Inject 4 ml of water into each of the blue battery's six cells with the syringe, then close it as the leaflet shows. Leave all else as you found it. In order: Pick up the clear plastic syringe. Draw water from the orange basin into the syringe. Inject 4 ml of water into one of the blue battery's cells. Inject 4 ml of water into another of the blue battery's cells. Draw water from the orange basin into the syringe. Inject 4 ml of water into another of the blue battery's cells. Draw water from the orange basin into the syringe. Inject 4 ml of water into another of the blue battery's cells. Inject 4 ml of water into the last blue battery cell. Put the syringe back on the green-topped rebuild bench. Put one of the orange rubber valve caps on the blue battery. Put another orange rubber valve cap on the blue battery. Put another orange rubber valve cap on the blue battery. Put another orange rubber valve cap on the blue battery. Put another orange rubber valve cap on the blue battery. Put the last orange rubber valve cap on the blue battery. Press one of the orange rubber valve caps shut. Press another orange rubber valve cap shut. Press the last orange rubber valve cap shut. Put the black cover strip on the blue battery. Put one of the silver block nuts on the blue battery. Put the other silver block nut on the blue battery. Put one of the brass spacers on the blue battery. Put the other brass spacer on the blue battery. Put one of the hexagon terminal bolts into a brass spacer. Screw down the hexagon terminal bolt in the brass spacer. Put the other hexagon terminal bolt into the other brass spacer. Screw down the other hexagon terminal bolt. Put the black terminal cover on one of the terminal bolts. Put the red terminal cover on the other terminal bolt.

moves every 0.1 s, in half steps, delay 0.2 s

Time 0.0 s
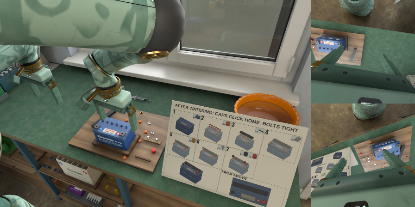C543 R459628367500600500412500548110e495532318 L389629404500600500413500549110e345578348

hold
R502488499
R508472498
R517444495499500498500
R526414495 L499498498
R532392495499502498500
R534382495499502498500
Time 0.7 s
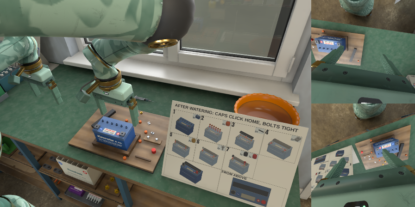C543 R464613366501600500413500548110e500524316 L389629404500600500413500549110e345578348

R535380492499500496500
R535380492497500497500
R534378495497502497500
R533378493497502497500
R535378492499502496500
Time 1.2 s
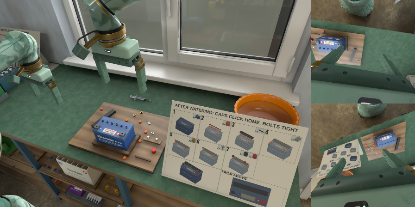C543 R473583364504600500413503549110e507503307 L389629404500600500413500549110e345578348

R535378492498502494500
R533378491
R530378489497502497500
R526380489498502501500
R519386486498500507500
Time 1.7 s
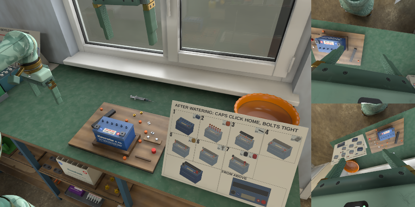C543 R482550362507600500414506551110e509485297 L389629404500600500413500549110e345578348

R511406487498496509500
R505434488500496508500
R500464494502496506500
R499486498501498504500
hold
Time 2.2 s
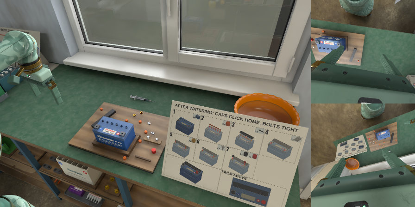C543 R485529359501600500412500548110e508477290 L389629404500600500413500549110e345578348

hold
hold
L501500502502500499500
L503498510504498501500
L505498519509496502500
L510496528515494500500
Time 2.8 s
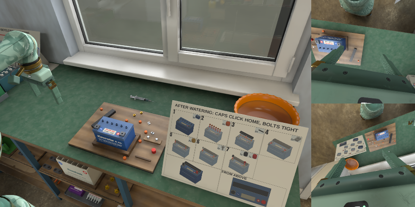C543 R485529359500600500412500548110e508477290 L389629405499600501413499548110e345578348

L513494540519492501500
L514492550525490499500
L518488557531490498500
L521484569534490497500
L524478578540492495500
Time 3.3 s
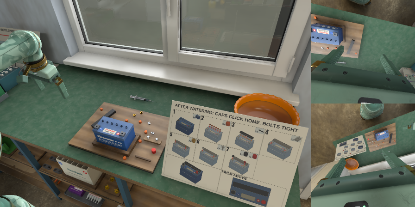C543 R485529359500600500412500548110e508477290 L393628415498598518409491541110e344577353

L528470586546494493500e483490542
L532460591551498490500
L539452595554504487500
L545444593558512484500
L552434587560520483500e477482550
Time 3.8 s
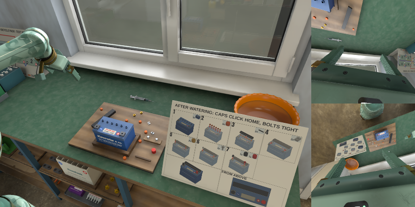C543 R485529359500600500412500548110e508477290 L401620438502583556407482531110e342574365

L557430577560528483500e476478555
L563430563556536484500e477474552
L567436546551548488500e475472553
L568448527546556493500e473468553
L560468508535562500500e473464551
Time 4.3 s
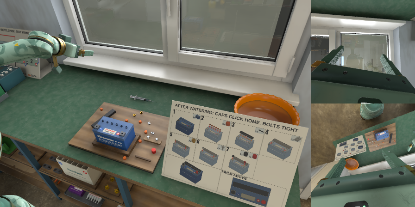C543 R485529359500600500412500548110e508477290 L417602459530542586412477542110e337567379

L550488494526568509500e473462551
L536502488518568518500e475458551
L521510486510564522500e479454550
L505510488505562526500
L493502491501558527500
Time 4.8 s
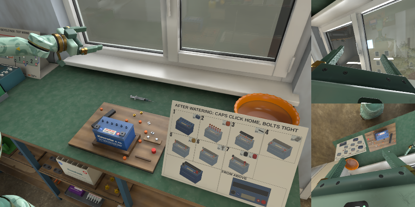C543 R485529359500600500412500548110e508477290 L431598460577527558456455578110e331557392

L488480493499556525500
L488456495497554526500
L487432499495548526500
L481418505494542529500e505410546
L467414509493534533500e505412540
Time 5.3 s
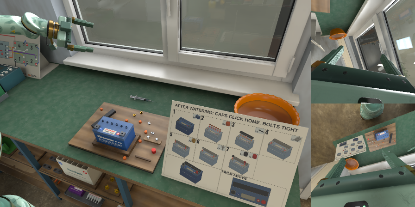C543 R485529359500600500412500548110e508477290 L429593458587545520506451587110e329539405

L452414514490526538500e505408532
L436416518489516543500e503410526
L427416521491508542500e497414519
L419418521490500540500e494418516
L416416519490494540500e492424508
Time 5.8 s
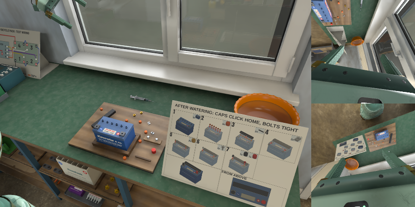C543 R485529359500600500412500548110e508477290 L416570462569572496540467585110e329516414

L418418517490488538500
L421420514491484534500
L426424510492484529500
L431430507492482525500
L439438505494482523500
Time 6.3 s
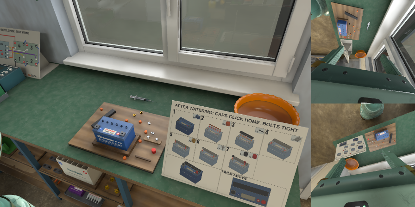C543 R485529359500600500412500548110e508477290 L394549468542591494539488591110e326497414

L449444502495484518500
L458454499494486514500e496476495
L468464497495488512500
L478474496498490509500
L487484497499494504500
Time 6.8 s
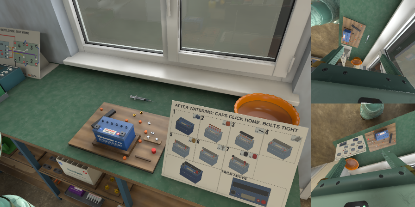C543 R485529359500600500412500548110e508477290 L380534469527596494525498597110e323488413

L493492498
hold
hold
hold
B502494495
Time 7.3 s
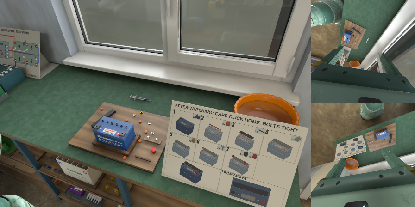C543 R485529359500600500412500548110e508477290 L377531469524597495522500598110e322486413

B507481485
B511467474
B514456465
B516450461
B516450461
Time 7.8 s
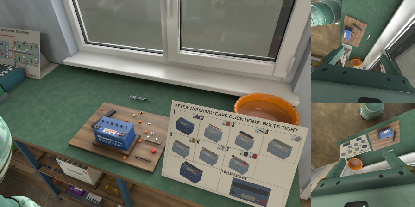C543 R501528349500600500416500554110e520477278 L402531466524597493529500596110e344486414

B514456465
L486498502500500500500 B511466474
B506481485
hold
hold
